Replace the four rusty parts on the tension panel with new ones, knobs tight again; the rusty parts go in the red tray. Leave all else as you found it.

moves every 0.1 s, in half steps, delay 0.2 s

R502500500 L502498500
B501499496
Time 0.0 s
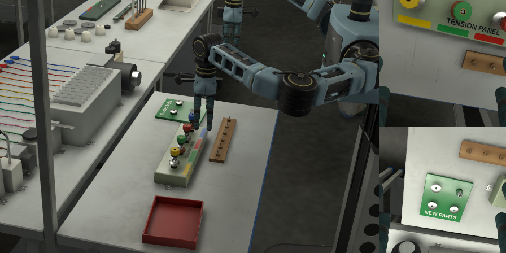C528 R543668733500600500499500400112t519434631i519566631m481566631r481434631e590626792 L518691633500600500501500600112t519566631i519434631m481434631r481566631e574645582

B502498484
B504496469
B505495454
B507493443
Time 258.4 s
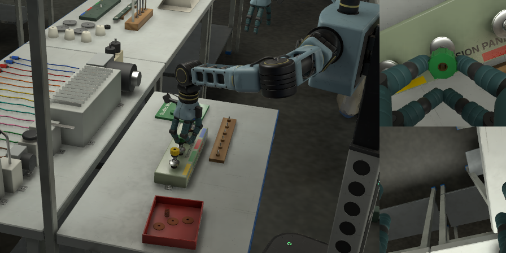C528 R573668786500600500452500412112t519434631i519566631m481566631r481434631e642625817 L506714637500600500575500567021t519519631i519481631m481494627r481507627e562638589

L480500497500646500500
L478500501500646500500
L484500503500620500500t500493498i500511497m500503499r500496499
L490500503499576502500t500499500i500499500m500499500r500499500
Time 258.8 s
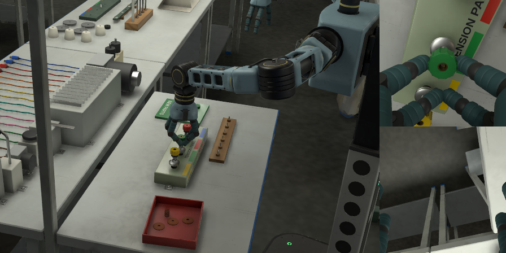C528 R573668786500600500452500412112t519434631i519566631m481566631r481434631e642625817 L503714636500600500600500490021t519518631i519481631m481494627r481507627e561641590

L500498500499508502500t500502500i500498500m500498500r500502500
L510498495498438499500t500504500i500496500m500496500r500504500
L521498495500384500500t500506500i500495500m500489502r500510502
L526500498500356500500t500506500m500487503r500513503
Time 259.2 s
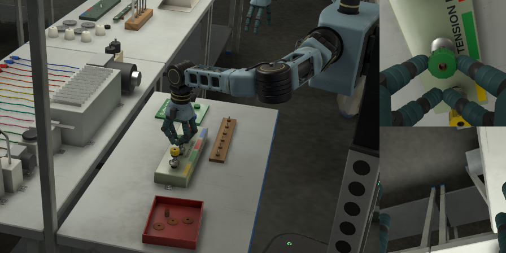C528 R573668786500600500452500412112t519434631i519566631m481566631r481434631e642625817 L501714636500600500590500456026t519521631i519479631m481492627r481508627e561642590

L528498504500346500500t500503500i500498500m500488503r500512503
L526498509500344500500t500499500m500491502r500509502
L523498512500344500500t500498500
L519498517500344500500r500503501
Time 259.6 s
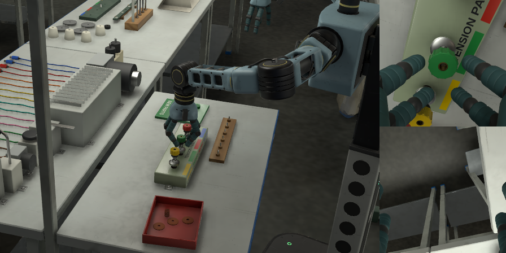C528 R573668786500600500452500412112t519434631i519566631m481566631r481434631e642625816 L505714636500600500595500533035t519526631i519475632m481480630r481520630e562638589

L516498520500344500500m500498500
L511498523500344500500r500502500
L506498525502344501500r500501500
L500500525502342501500
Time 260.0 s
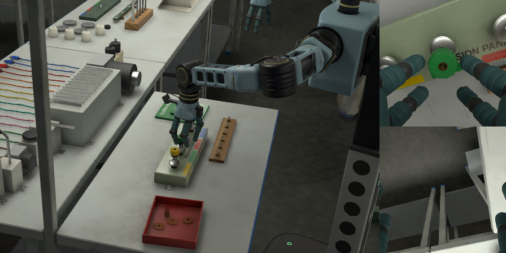C528 R573668786500600500452500412112t519434631i519566631m481566631r481434631e642625816 L508714639500600500534500594033t519524631i519475632m481476631r481524631e562639589

L494500523500342500500
L488498521500342500500
L485498518500344500500
L483498513500344500500
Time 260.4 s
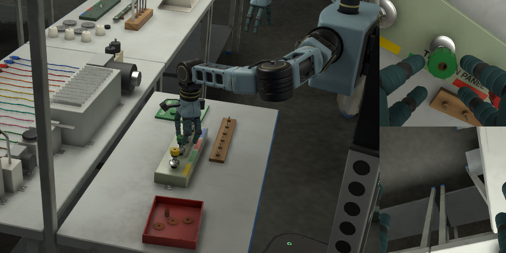C528 R573668786500600500452500412112t519434631i519566631m481566631r481434631e642625817 L507714643500600500447500585033t519524631i519475632m481476631r481524631e560643590

L480498508500344500500e486524510
L480498504500344500500e485518512
L477498498500344500500
L479498493500344500500
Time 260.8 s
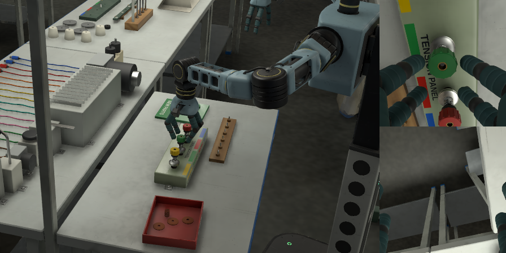C528 R573668786500600500452500412112t519434631i519566631m481566631r481434631e642626817 L504714645500600500401500512033t519524631i519475632m481476631r481524631e558647592

L481500487500342500500
L485498482500342500500
L490498480500342500500
L493498477500344500500
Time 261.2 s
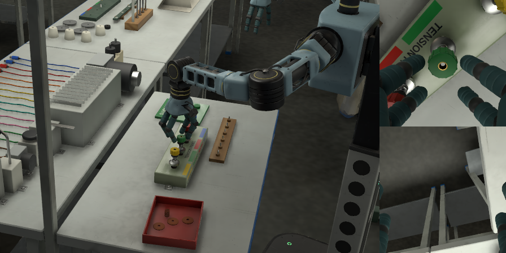C528 R573668786500600500452500412112t519434631i519566631m481566631r481434631e642626817 L500714644500600500429500430033t519524631i519475632m481476631r481524631e557649593

L500500475500344500500t500495500i500506499m500504500r500495500
L505500474500344500500
L509498480500370500500t500495500m500504500
L506498489500418500500t500495500i500501500m500504500r500496500
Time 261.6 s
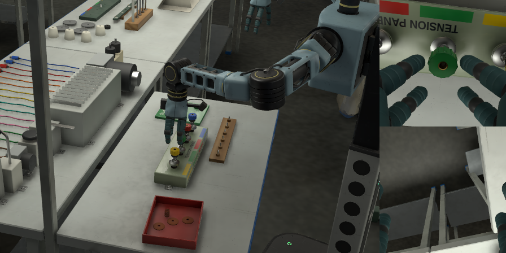C528 R573668786500600500452500412112t519434631i519566631m481566631r481434631e642626817 L499714640500600500510500401029t519522631i519477631m481477631r481523631e558647592

L506498496t500501500m500504500r500496500
Lt500501500m500504500r500496500
Lt500498499i500502500m500501500r500499500
Lt500492498i500509498m500506498r500493498
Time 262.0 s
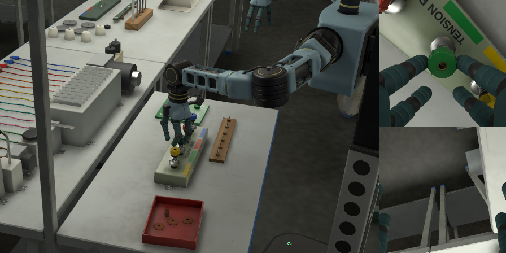C528 R573668786500600500452500412112t519434631i519566631m481566631r481434631e642626816 L499714638500600500554500416026t519520631i519479631m481482631r481518631e559645591

L502498501500508500500t500487496i500516495m500513495r500487495
L499498508500550500500t500485495i500520492m500517493r500483492
L497498516500598500500m500513494r500487494
L497498522499634502500t500486495i500521492
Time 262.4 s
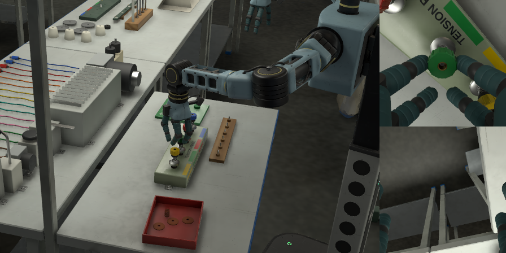C528 R573668786500600500452500412112t519434631i519566631m481566631r481434631e642626816 L499714638500600500548500412022t519518631i519480631m481492627r481507627e559646591

L502498526499650502500m500507497
L508498526500654500500
L513498524500656500500
L518498521500656500500
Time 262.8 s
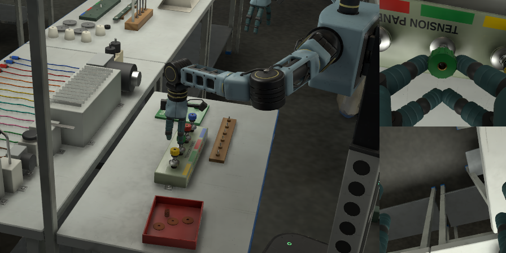C528 R573668786500600500452500412112t519434631i519566631m481566631r481434631e642626816 L499714642500600500471500404021t519518631i519481631m481494627r481506627e557648593

L521498518500656500500
L525498513500656500500
L527498507500656500500
L529498502500656500500
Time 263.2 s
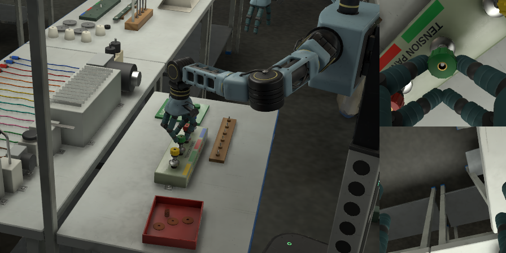C528 R573668786500600500452500412112t519434631i519566631m481566631r481434631e642626817 L501714645500600500407500463021t519518631i519481631m481494627r481506627e557649593

L527498495500656500500
L527498490500656500500
L524498485500656500500
L519498481500656500500
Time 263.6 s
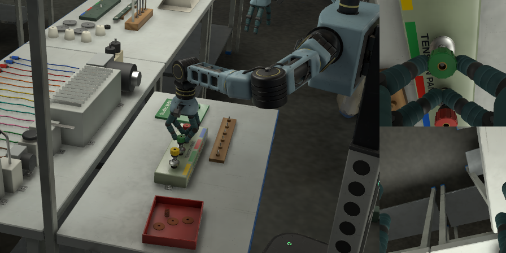C528 R573668786500600500452500412112t519434631i519566631m481566631r481434631e642626817 L505714645500600500413500549021t519518631i519481631m481494627r481506627e559645591

L514498477500656500500
L509498475500658500500
L503498473500658500500
L498498474500656500500
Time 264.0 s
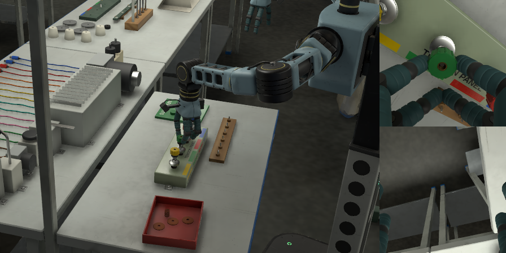C528 R573668786500600500452500412112t519434631i519566631m481566631r481434631e642626817 L508714641500600500484500599021t519518631i519481631m481494627r481506627e561641589

L491498476500656500500
L488498479500656500500
L483498483500656500500
L479498486499656502500
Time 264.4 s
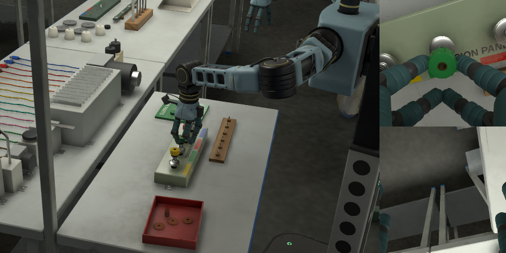C528 R573668786500600500452500412112t519434631i519566631m481566631r481434631e642626816 L507714638500600500559500581021t519518631i519481631m481494627r481506627e562639589

L477500492501656503500
L475498498500658500500
L477498505500650500500t500489497i500515495m500505498r500495498
L485498505500608500500t500496499i500505498m500502499r500498499
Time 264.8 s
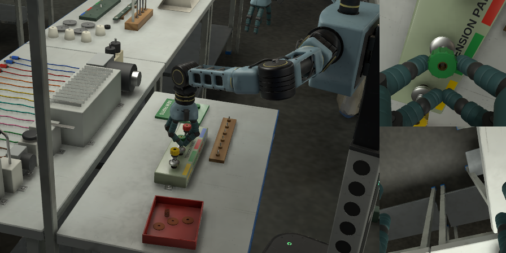C528 R573668786500600500452500412112t519434631i519566631m481566631r481434631e642626817 L503714636500600500600500494021t519518631i519481631m481494627r481506627e561641589

L494498504500550500500t500501500i500499500m500499500r500501500
L507498498499474502500t500503500i500497500m500497500r500503500
L516498497499412502500t500505500i500495500m500495500r500505500
L523498495500372500500t500506499i500493500m500488502r500512502
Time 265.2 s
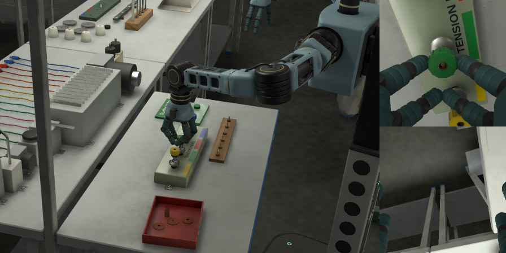C528 R573668786500600500452500412112t519434631i519566631m481566631r481434631e642626816 L501714636500600500589500455026t519521631i519479631m481492627r481507627e560643590

L526498498500356500500i500497500m500487503r500513503
L526498505500352500500t500501500m500489503r500512503
L524500510500350500500i500501500m500493502
L523500514502348501500m500495502r500505502
